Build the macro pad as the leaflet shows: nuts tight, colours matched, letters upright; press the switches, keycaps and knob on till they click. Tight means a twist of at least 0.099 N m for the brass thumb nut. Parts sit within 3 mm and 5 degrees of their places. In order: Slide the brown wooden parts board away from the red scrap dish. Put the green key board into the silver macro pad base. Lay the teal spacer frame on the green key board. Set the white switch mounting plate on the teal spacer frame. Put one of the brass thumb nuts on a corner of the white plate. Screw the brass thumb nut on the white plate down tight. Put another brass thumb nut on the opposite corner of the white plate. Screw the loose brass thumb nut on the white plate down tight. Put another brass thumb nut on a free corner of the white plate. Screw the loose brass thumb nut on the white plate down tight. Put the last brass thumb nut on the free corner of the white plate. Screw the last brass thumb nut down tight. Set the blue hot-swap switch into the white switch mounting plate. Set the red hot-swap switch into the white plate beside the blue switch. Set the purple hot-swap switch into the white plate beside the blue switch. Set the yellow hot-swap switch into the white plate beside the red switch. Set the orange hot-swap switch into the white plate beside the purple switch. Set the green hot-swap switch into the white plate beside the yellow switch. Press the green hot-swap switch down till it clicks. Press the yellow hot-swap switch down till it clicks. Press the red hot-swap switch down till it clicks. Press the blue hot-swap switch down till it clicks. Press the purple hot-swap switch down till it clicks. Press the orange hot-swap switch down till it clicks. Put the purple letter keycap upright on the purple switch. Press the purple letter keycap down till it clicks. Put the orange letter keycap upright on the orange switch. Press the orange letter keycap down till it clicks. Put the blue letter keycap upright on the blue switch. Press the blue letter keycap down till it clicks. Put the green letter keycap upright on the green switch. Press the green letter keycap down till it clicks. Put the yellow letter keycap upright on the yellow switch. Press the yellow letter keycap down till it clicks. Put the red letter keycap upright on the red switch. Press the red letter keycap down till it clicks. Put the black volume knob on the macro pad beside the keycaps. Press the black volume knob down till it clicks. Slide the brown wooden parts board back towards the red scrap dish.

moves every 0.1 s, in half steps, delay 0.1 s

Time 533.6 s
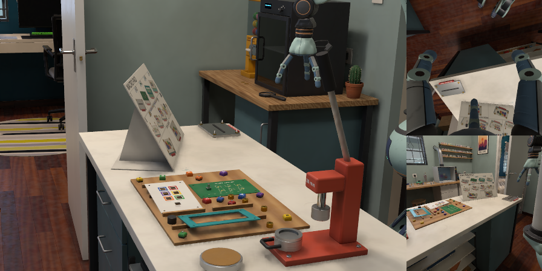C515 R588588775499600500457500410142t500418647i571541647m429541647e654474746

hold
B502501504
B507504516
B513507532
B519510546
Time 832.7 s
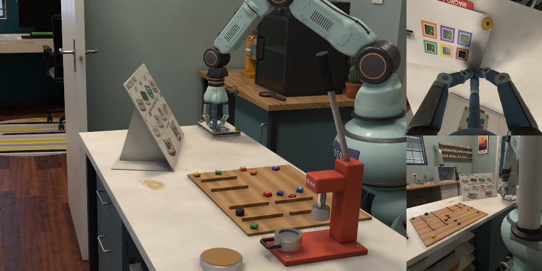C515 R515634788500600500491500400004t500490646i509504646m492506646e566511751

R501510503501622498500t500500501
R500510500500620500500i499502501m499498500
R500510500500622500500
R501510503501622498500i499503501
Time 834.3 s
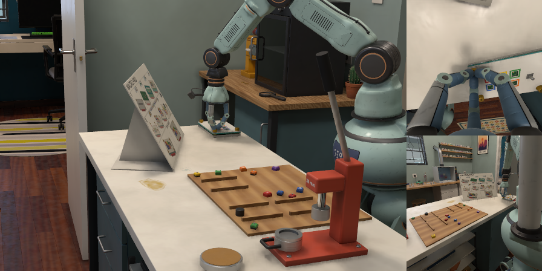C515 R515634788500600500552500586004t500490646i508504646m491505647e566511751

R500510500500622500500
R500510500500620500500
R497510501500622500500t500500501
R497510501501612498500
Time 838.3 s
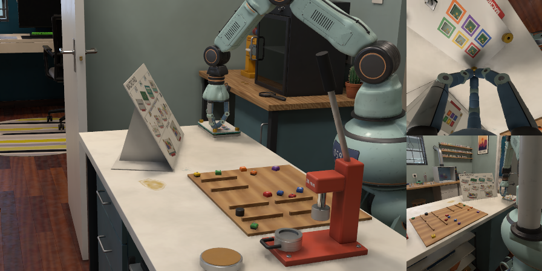C515 R515632788500600500557500418004t500490646i509505647m491505647e567510751

hold
hold
R500512500
R500520500500508500500
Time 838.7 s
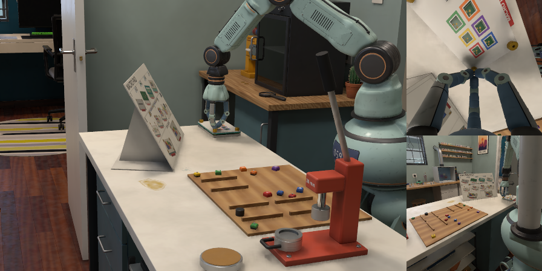C515 R515632788500600500566500425004t500490646i509505647m491505647e567510751

R500516500500550500500
R500510500500594500500
R499510502500616500500
R499510502501620498500i499502500
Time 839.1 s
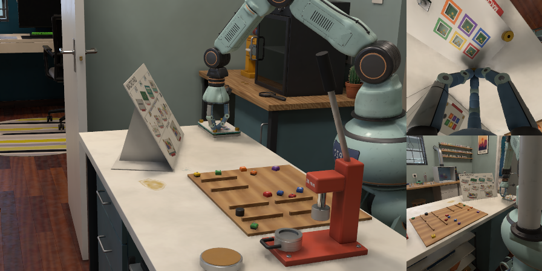C515 R515634788500600500535500406004t500490646i509504646m492505646e566511751

R500510500501622498500t500499501m499499500
R500510500500624500500
R502510501500624500500
R502510501500622500500
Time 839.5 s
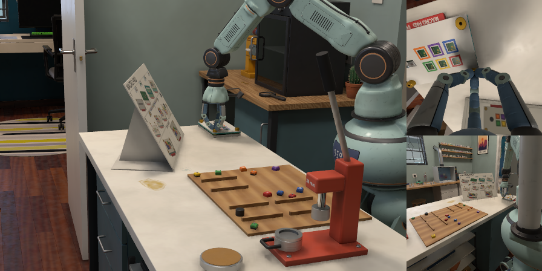C515 R515634788500600500449500414004t500490646i509504646m492505646e566511751

R500510500501622498500
R500510500501622498500i498502501
R502510501500622500500
R502510501500622500500t500498501m499499501
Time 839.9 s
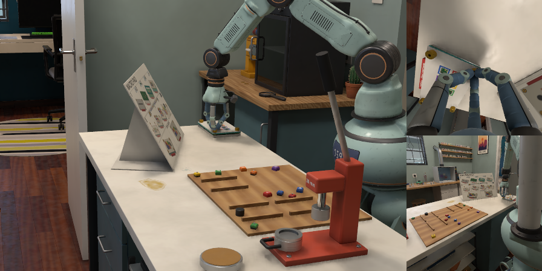C515 R515634788500600501401500486004t500491646i509504646m491505646e566511751

R502510501500622500500
R502510501500622500500m500498501
R502510501500620500500i499503501
R502510501498622499500
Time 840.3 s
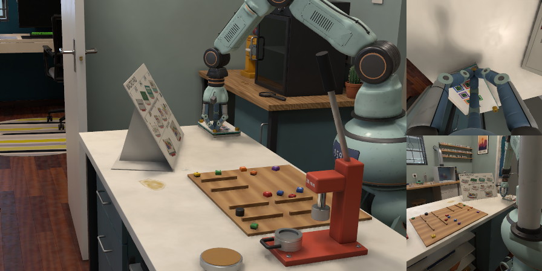C515 R515634788499600500428499569004t500490647i508504647m491505647e566511751

R502510501498624499500
R503510499501620498500t500499500
R501510498501622498500
R501510498500622500500m499500500
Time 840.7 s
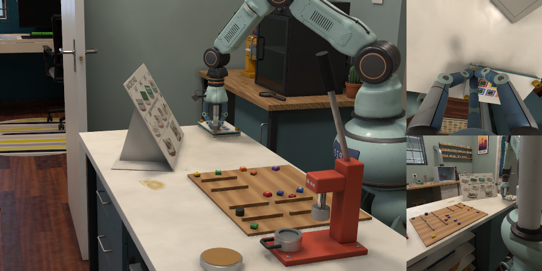C515 R515634788500600500509500600004t500490647i508504647m491504647e566511752

R501510498500620500500i499504500
R501510498500622500500i500504500
R501510498500622500500
R500510500500620500500m500499501
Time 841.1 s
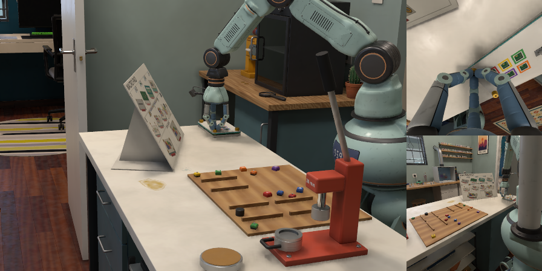C515 R515634788500600500584500554005t500489647i508505646m491505646e566511752

R500510500500620500500
R500510500500614500500t500501500m500499501
R500510500500570500500i499503501
R500510500501526498500i499502501
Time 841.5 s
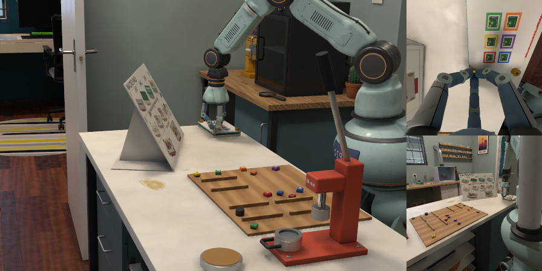C515 R515634788499600500595501470005t500489647i509506646m492505646e566511752

hold
hold
R500498500
R500486500500492500500
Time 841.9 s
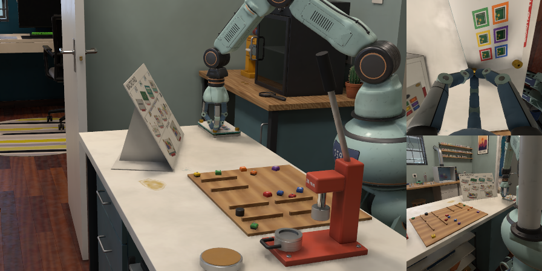C515 R515634788500600500591500460004t500490647i508506647m492505647e566511751

R499486502499450502500i500499500
R502492501497406501500
R500500500498384499500i501498499m500501499
R500502500500380500500
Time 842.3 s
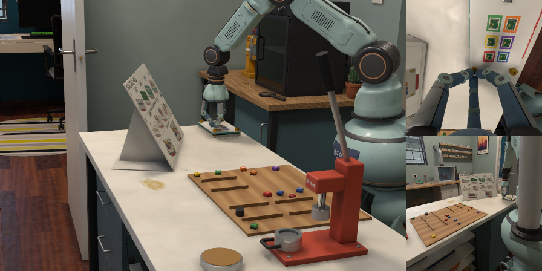C515 R515632788500600500600500494004t500490647i508507647m491504647e567510751

R500500500500380500500
R500500500500378500500
R500500500499380502500
R500500500497382501500
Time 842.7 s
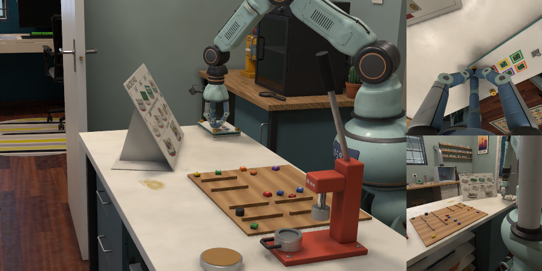C515 R515632788500600500566500575004t500490647i509505646m491505646e567510751

R500500500500380500500
R500502500500380500500
R500500500500382500500
R500500500498378499500
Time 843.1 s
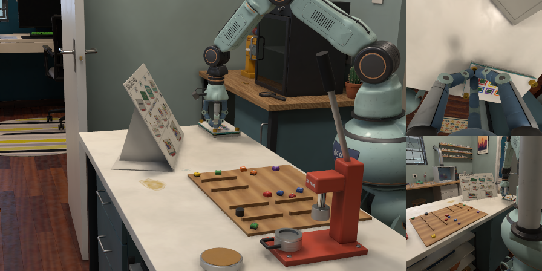C515 R515632788500600500483500599004t500490647i509505646m491505646e567510751

R500500500498380499500
R500502500500382500500
R500502500500380500500
R500500500498378499500
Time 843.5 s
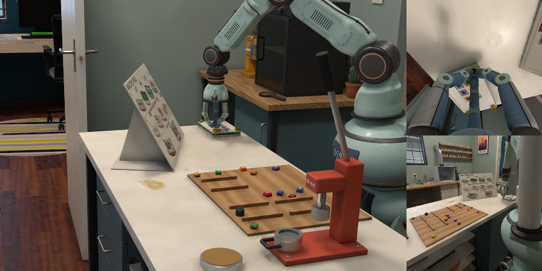C515 R515632788500600500413500548004t500490647i509505646m491505646e567510751

R500500500498380499500
R500500500499378502500
R500502500499378502500
R502500501500380500500
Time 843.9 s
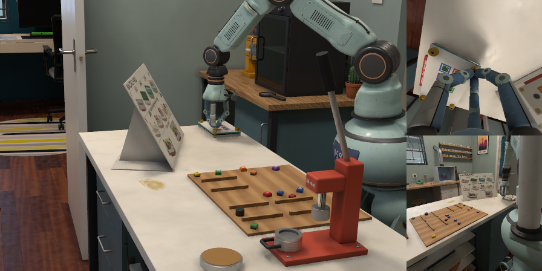C515 R515632788500600500408500461004t500490647i509505646m491505646e567510751

R500500500500380500500
R500500500500382500500
R500502500500380500500
R500500500500382500500
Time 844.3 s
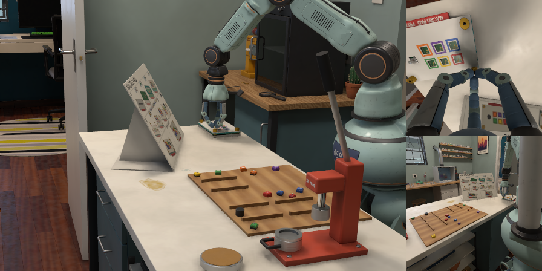C515 R515632788500600500474500403004t500490647i509505646m491505646e567510751

R500500500500380500500
R500500500500390500500
R500500500500430500500
R500500500500474500500
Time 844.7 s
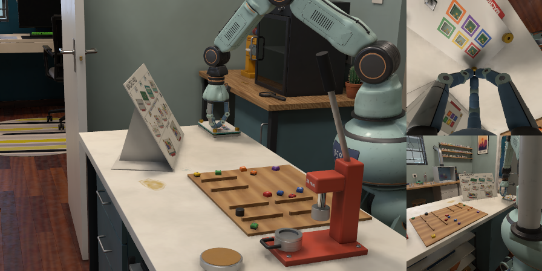C515 R515632788500600500557500418004t500490647i509505646m491505646e567510751

hold
hold
R500512500
R500520500500510500500
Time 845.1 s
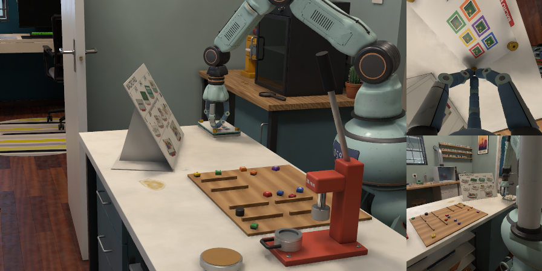C515 R515632788500600500566500425004t500490647i509505646m491505646e567510751

R500516500500550500500
R500510500500594500500
R500510500500618500500t500499500m499499501
R500508500500624500500
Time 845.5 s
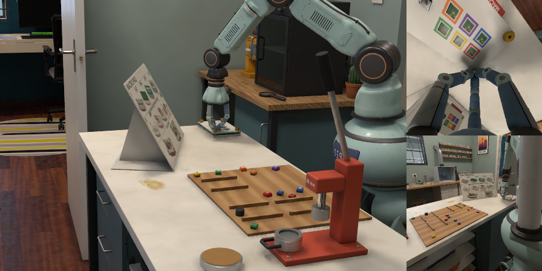C515 R515634788500600500536500407004t500491646i509505646m492506646e566511752

R502508501501622498500i499500501
R502508501501622498500i499500500
R500510500500620500500t500504498i495498497m503497498
R502510501500620500500t500507497i491496495m507494496
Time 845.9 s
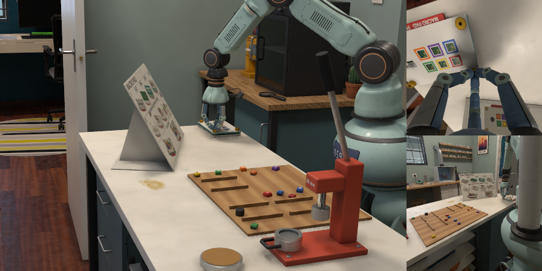C515 R515634788500600500448500414004t500490646i509505647m492506646e566511751

R502508501498622499500
R502508501498622499500t500507497i490495495m509493495
R502508501501618498500t500506497m508493495
R500508500501618498500i491496495m507494495
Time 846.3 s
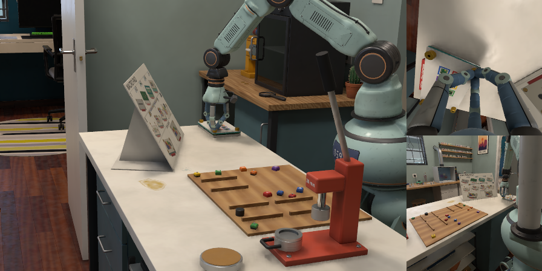C515 R515634788500600500401500488002t500492645i509504646m493506646e566511752

R500508500500620500500t500505498m506494496
R503508499500622500500t500504498i492497496m506495496
R501508498500620500500
R500508500500622500500i493497497m505495497
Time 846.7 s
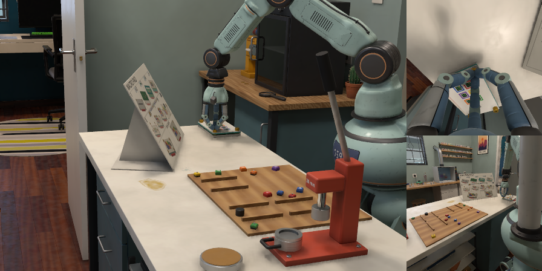C515 R515634788500600500428500569002t500492646i509504646m493506646e566511752

R500508500500624500500
R500508500500620500500
R500508500501620498500
R500508500501620498500
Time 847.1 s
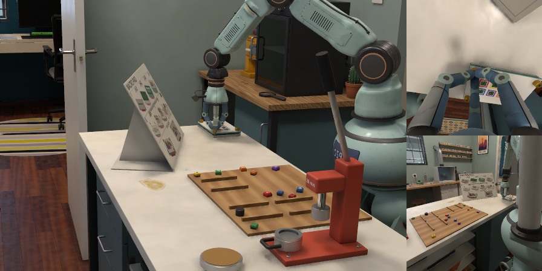C515 R515634788500600500510500600002t500492645i509504646m493506646e566511752

R500508500500622500500
R500508500500622500500
R500508500500622500500t500503498i494498497m505496497
R500508500501620498500m504496497
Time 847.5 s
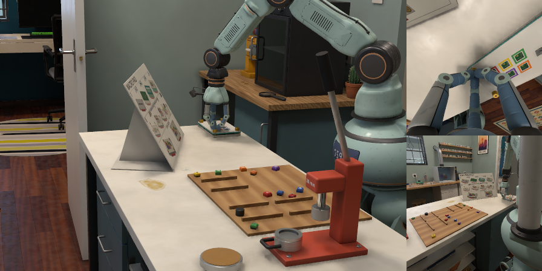C515 R515634788500600500584500555002t500492645i509504646m493506646e566511752

R500508500501622498500
R498508499501616498500t500505498i492498496m505494496
R498508499500574500500t500506498i490497495m508491495
R500508500500528500500t500508497i488497494m509489494
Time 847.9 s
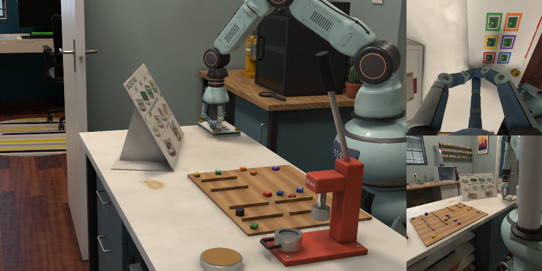C515 R515634788500600500596500471003t500492645i509502645m494509645e566512752

R500508500
Rt500506497i489498495m507490495
R500506500t500504498i492499496m504491496
R500496500t500503498i493500497m502492497
R500486500500492500500t500502499i495500498
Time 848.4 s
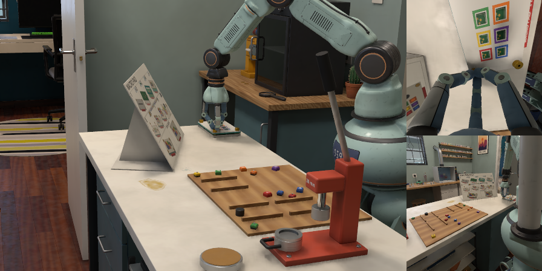C515 R515634788500600500592500460002t500493645i509502646m495510646e566511752

R500484500500450500500t500502499m501493498
R500492500500406500500t500497501i501502501m497499501
R500500500500386500500
R500502500500382500500t500498501
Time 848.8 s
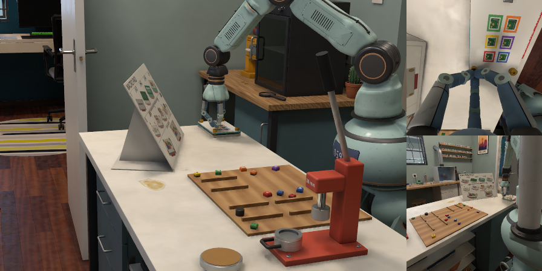C515 R515632788500600500600500496001t500492646i508504645m494505645e567510751

R500500500500382500500m499500501
R500500500497380501500
R500500500497380501500
R502502501500378500500
